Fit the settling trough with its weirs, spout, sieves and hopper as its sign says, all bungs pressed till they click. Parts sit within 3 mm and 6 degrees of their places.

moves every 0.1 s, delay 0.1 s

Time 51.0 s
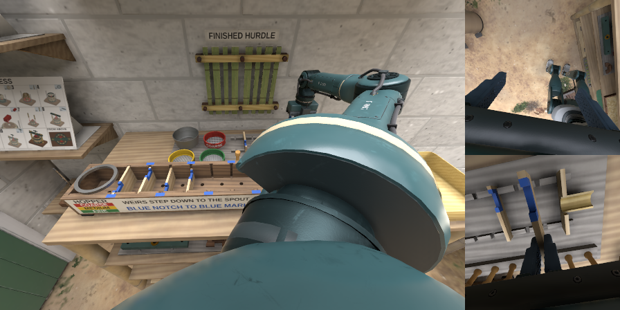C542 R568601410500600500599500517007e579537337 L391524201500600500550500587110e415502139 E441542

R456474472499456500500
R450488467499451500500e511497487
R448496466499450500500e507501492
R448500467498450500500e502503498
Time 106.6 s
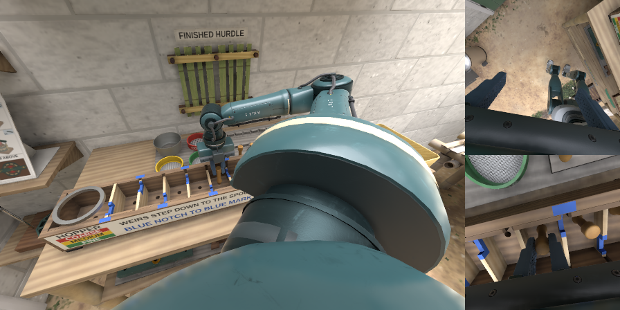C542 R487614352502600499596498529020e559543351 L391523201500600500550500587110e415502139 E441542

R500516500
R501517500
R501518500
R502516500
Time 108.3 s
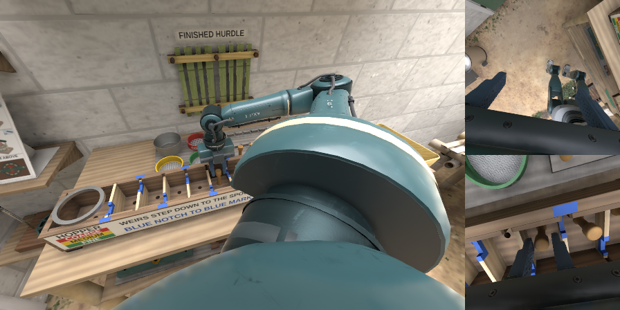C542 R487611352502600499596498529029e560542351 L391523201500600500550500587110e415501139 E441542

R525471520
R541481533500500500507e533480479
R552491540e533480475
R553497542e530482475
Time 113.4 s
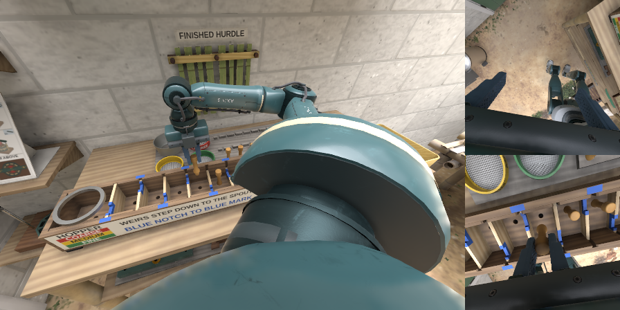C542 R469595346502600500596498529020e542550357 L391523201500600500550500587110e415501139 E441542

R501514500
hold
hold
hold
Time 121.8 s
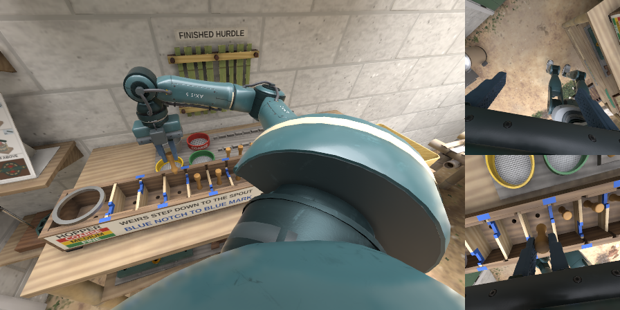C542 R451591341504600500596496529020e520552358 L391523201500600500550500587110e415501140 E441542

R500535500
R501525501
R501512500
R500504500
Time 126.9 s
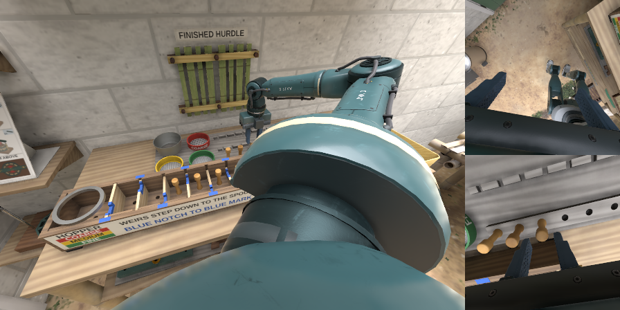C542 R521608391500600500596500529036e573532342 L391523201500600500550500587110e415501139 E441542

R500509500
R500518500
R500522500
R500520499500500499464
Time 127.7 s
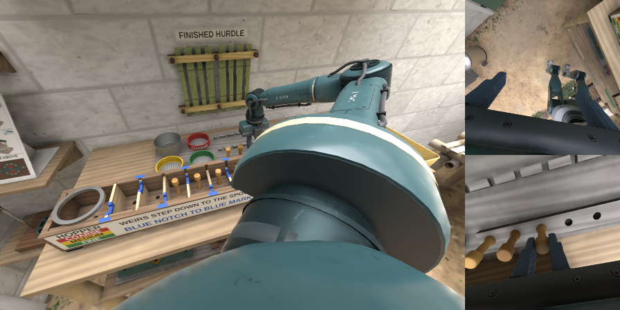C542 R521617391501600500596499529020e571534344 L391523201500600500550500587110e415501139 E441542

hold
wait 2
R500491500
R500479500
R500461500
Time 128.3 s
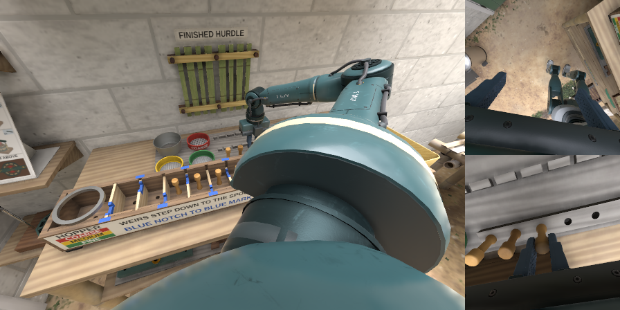C542 R521612391501600500596499529020e572533343 L391523201500600500550500587110e415501139 E441542

R497447499
R488442493
R476447485e499506502
R461461477
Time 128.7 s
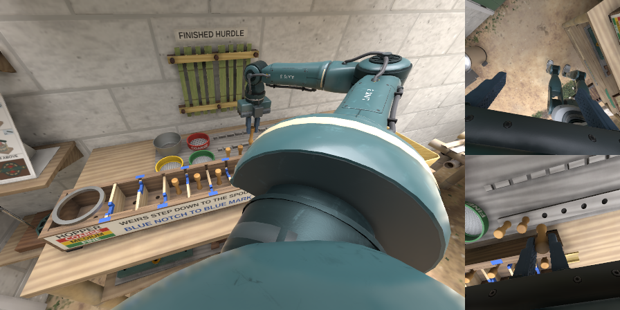C542 R516590388501600500596499529020e574532341 L391523201500600500550500586110e415502140 E441542

R450477470
R445490466
R444497465499501500500
R443500465
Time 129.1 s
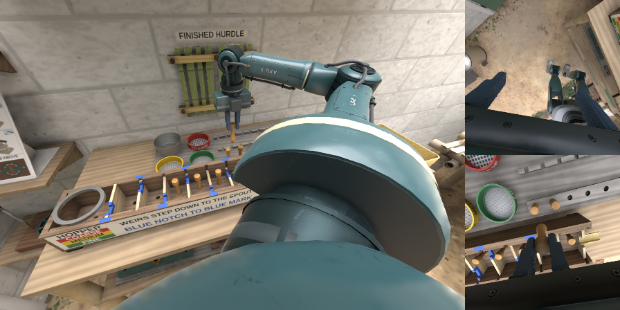C542 R494583374501600500596499529020e563539349 L391523201500600500550500587110e415502139 E441542

R443501465
R443501465
R444500464
R444500465500500499500
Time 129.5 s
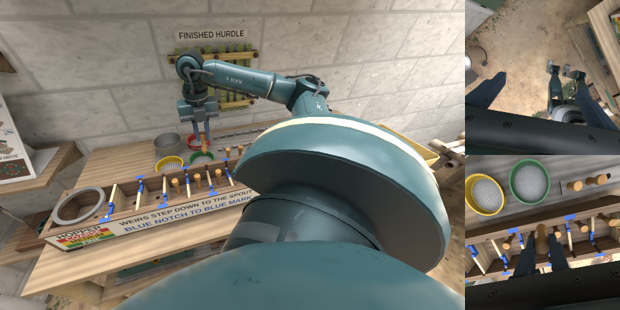C542 R469583359501600500596499529020e541548357 L391523201500600500550501587110e415502139 E441542

R444501465e439508506
R444502464e441496502
R445503465e445489498
R450510468e449494494
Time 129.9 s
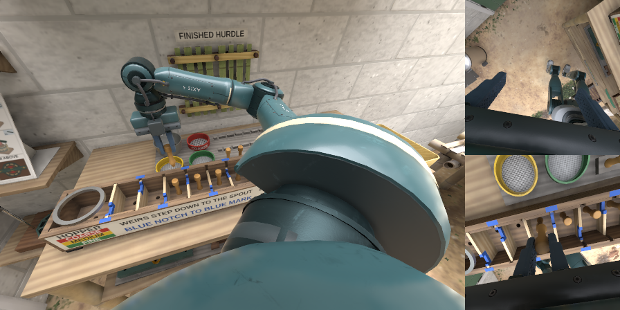C542 R448584345503600500596497529020e521550358 L391523201500600500550501587110e415502139 E441542

R457518473e459502492
R474530484
R490537494
R499535499499500500500
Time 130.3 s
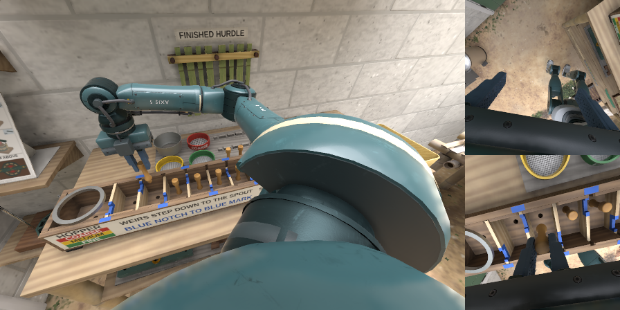C542 R433595336503600500596497529020e503551355 L391523201500600500550500587110e415501140 E441542

R501526500
R501513500
hold
R500500501
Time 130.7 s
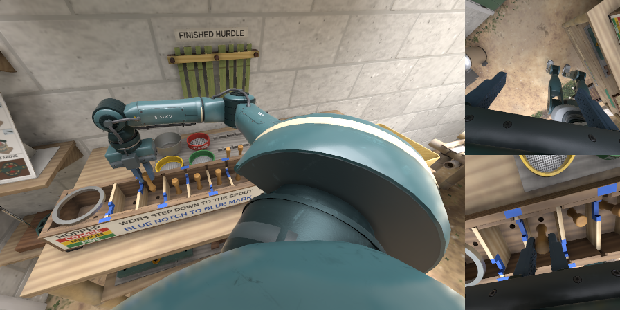C542 R433602336503600499596497529020e504554355 L391523201500600500550500587110e415501139 E441542

hold
R500501500
R500504500
R501508500501500501500
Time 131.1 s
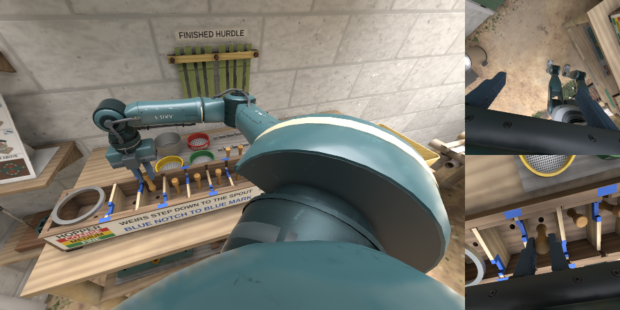C542 R433603336503600499596497529020e504554355 L391523201500600500550500587110e415501139 E441542

R501514500
R500520500
R500522500
R500521500
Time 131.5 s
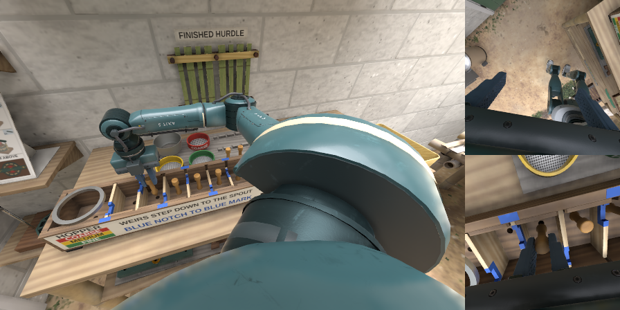C542 R433610336502600500596498529020e505557354 L391523201500600500550500587110e415501139 E441542

R500520500
R500518500
R500518500
R501520500
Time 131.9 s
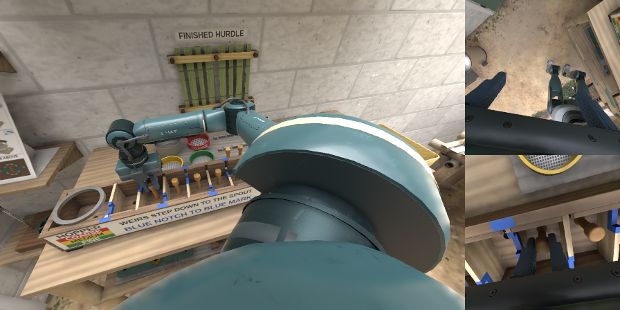C542 R433615337502600500596498529020e504559354 L391523201500600500550500586110e415502140 E441542

R501520500
R501521500
hold
hold
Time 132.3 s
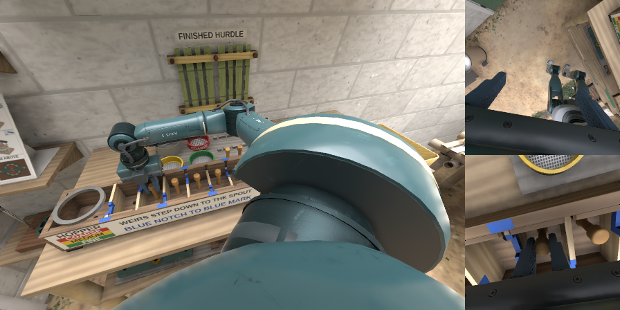C542 R432617337501600501596499529020e504560354 L391523201499600500550500587110e415502140 E441542

R502510500
R501503500499500498510
R501501500499500498509
hold
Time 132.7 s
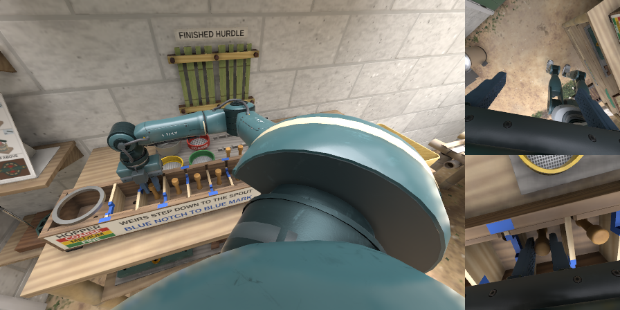C542 R433617336502600500596498529027e505560354 L391523201500600500550500587110e415501139 E441542

hold
R500497500
R500489500
R500479501
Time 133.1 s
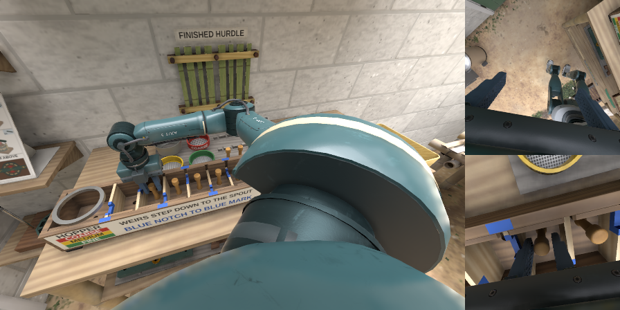C542 R433615336503600500596498529029e505559354 L391523201500600500550500587110e415501139 E441542

R503469503
R510465507
R526471518
R543481530500500501507
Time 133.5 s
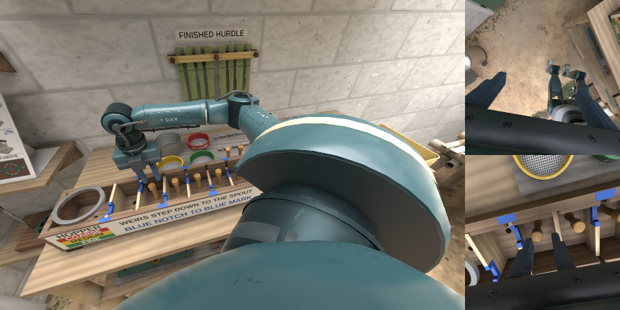C542 R436603338502600500596498529029e506555355 L391523201500600500550500587110e415501140 E441542

R553491537
R556496539
R556499539500499500500
R557500539
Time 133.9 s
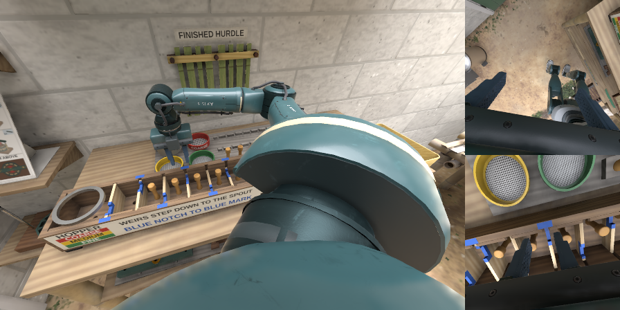C542 R459599354501600500596499529036e529550358 L391523201500600500550500587110e415501139 E441542

R557500539
R557500539
R556501539500500500500
R555503539
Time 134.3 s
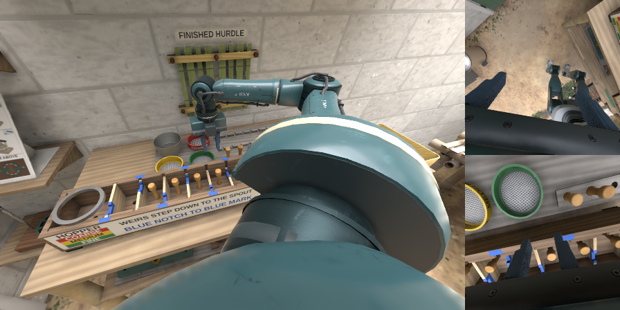C542 R483599371501600500596500529036e553544354 L391523201500600500550500587110e415501139 E441542

R553508537
R549514533
R533518523
R517518512
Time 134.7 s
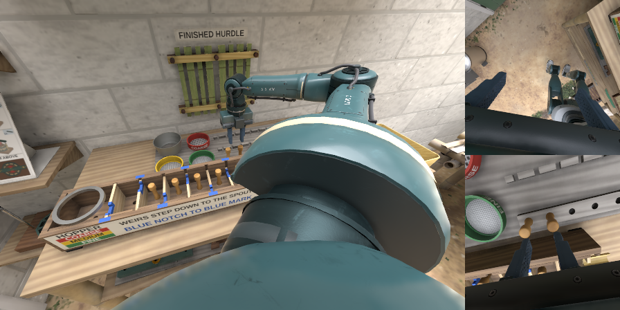C542 R505604386500600500596500529036e566538347 L391523201500600500550500587110e415501139 E441542

R505512504
R501505500
hold
hold
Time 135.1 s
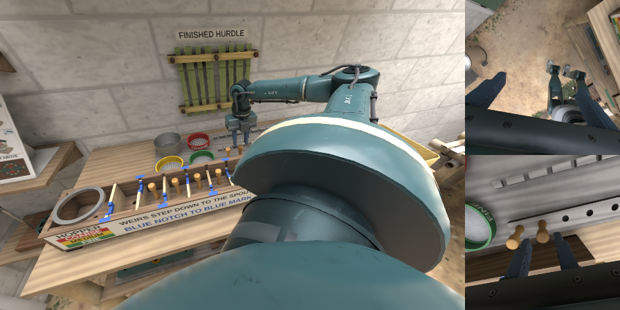C542 R507608388500600500596500529036e567537346 L391523201500600500550500587110e415501139 E441542

R501508499500500501500
R502516499
R502520499
R500519499500499500464
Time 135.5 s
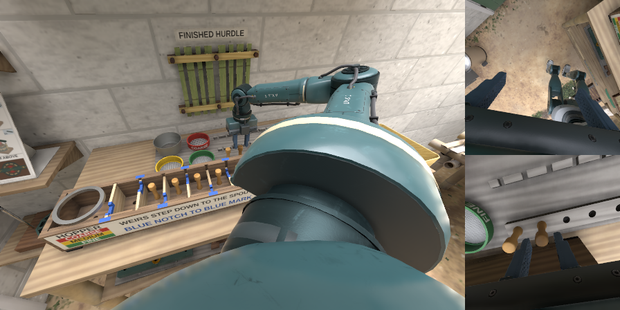C542 R508613387500600500596501529036e567537346 L391523201500600500550500587110e415501139 E441542

R500512500
hold
R500500500
hold
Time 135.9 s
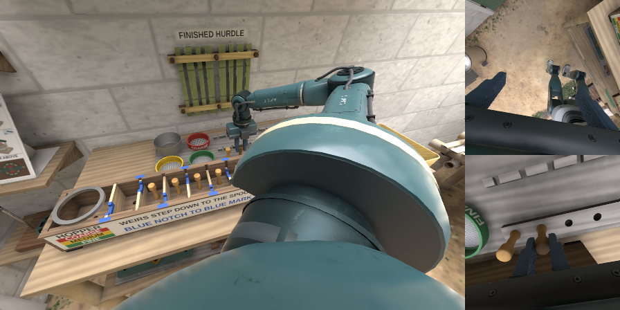C542 R508617387500600500595500530020e566538347 L391523201500600500550500587110e415501139 E441542

hold
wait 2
R500490500
R500477500
R500459500e509498495
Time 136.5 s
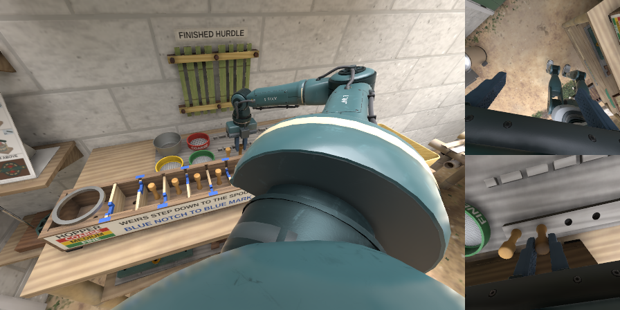C542 R508614387500600500595500530020e567538347 L391523201500600500550500587110e415501139 E441542

R497445499
R485441492
R472447483500501499500
R458463475
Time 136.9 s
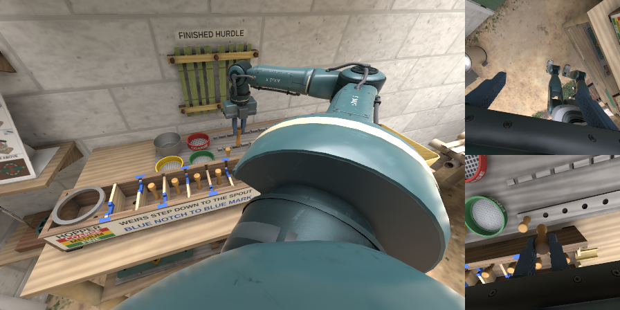C542 R504591385499600500595501530020e569537345 L391523201500600500550500587110e415501139 E441542

R448479469
R442492466
R441498465499500500500
R440500464e449512517
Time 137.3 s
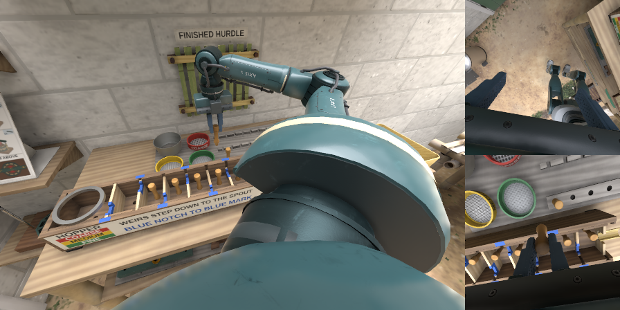C542 R482583371500600500596499529020e555541353 L391523201500600500550501587110e415501139 E441542

R441501464e446510513
R441501465500500499500e441509509
R442501465e438508504
R442500464e438505499
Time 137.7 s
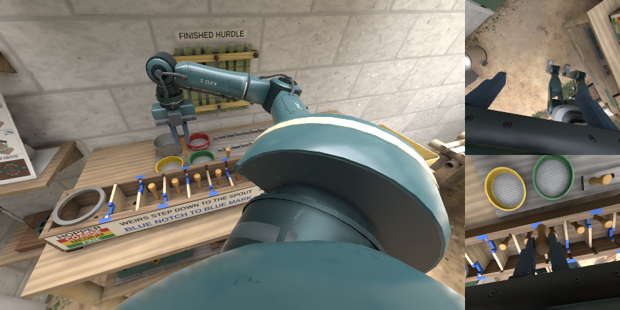C542 R453584354502600500596498529020e525548359 L391524201500600500550501586110e415502139 E441542

R442501464500501500500e441496495
R442501465e442493490
R442502466
R446510467
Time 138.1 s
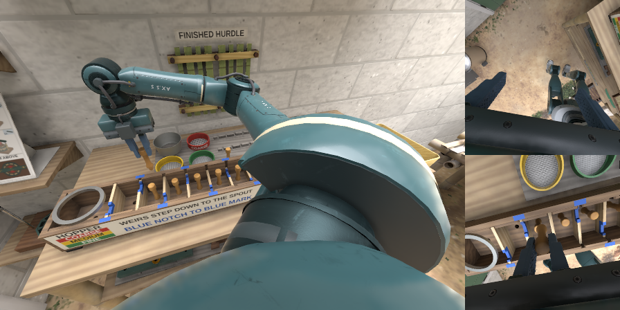C542 R428583339503600500596497528020e498546354 L391523201500600500550500587110e415501139 E441542

R454518471500500500500
R471530482
R488539493
R498537500
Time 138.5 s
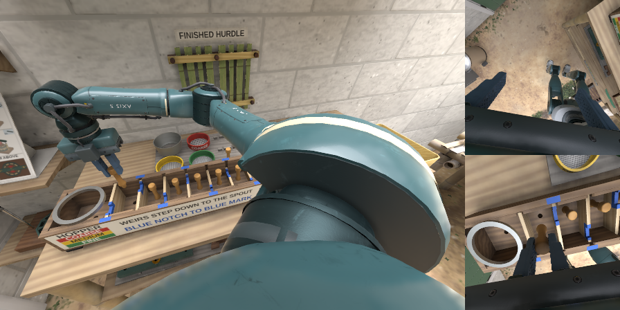C542 R415595331503600500596497528020e486550348 L391523201500600500550500587110e415501140 E441542

R501527501
R501514500
hold
hold
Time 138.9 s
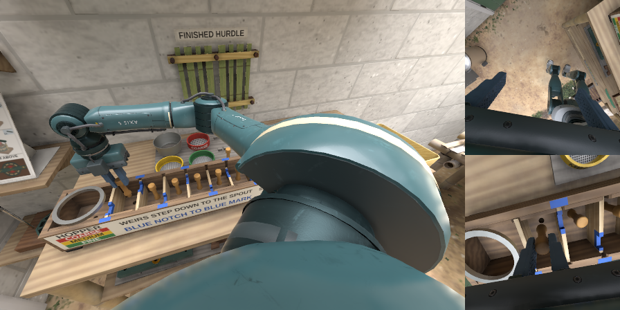C542 R415602331503600500596497528020e486554347 L391523201500600500550500587110e415502139 E441542

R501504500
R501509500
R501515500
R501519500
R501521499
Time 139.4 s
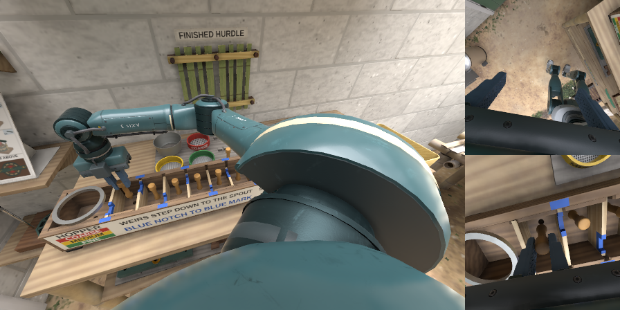C542 R415606331503600500596497528020e487555347 L391523201500600500550500587110e415502139 E441542

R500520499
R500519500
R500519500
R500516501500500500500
